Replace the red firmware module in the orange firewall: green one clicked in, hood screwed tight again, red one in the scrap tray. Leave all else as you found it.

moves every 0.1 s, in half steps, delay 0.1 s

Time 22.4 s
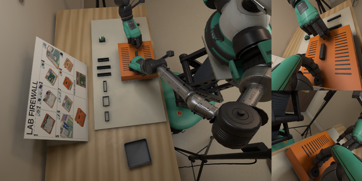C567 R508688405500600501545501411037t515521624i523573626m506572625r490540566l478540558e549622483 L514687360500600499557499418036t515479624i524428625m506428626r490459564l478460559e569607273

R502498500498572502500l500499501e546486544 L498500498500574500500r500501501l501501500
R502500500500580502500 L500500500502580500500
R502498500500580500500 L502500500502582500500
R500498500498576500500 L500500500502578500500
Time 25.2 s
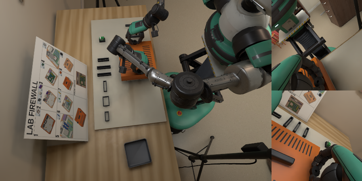C567 R508689405501600501400501496018t516531624i524563625m506564624r490540561l479539555e553626488 L514687360500600499402500482017t515471624i524441626m506438626r490460562l480461556e547625303

R500500500500398500500t500514496r500501497l500501498 L498500498502396500500r500500497l500500498
R500500500498410500500l500501498 L498500498502408500500l500499498e542494424
R500500500498418500500 L498500498502416502500
R498500500498420500500 L499500496500418502500t502484495r499499498l500499499
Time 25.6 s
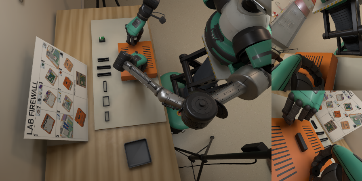C567 R508689406501600501430501429017t516531624i524562625m506564625r490541557l479540552e563623496 L514687360500600500440500420016t515471624i524441625m507438626r491460559l479460553e555624286

R498500500500420500500i498493498r499501499l500501499e482498487 L499500496500418500500e543480446
R498500500500418500500 L497500495502420500500
R498500500500418500500e464500472 L499498496502420502500r500498499l500499499e538462463
R500500498498418500500r500502499l500501500 L499498496500418502500e530442478
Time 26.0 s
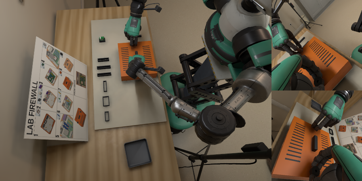C567 R508688406500600501481501402017t516531624i524563625m506563625r490542556l478541551e560623494 L514687360500600500495500400016t516470624i524440625m507438626r490459557l479459552e564620275

R500500498500422500500 L499498496500422500500e521426493
R500500498500430500500 L501498496500430500500e512436504
R500500498502434500500 L503498496500436500500e508466499
R500500498502436500500 L503498496500436500500
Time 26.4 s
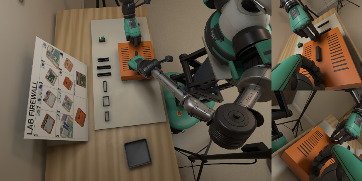C567 R508688406500600499536500407017t516531624i524563625m506563625r490543556l478542551e552624486 L514687360501600499549499413017t517470624i524440625m507438626r490458556l478458551e568608273

R501500496502430500500 L503498496500432500500t500485496r500499499
R500500498502424500500 L505498497498424500500
R502500498502418500500t497514496e456498434 L503498496498418500500e475508520
R503500496504406501500 L503498496498406502500
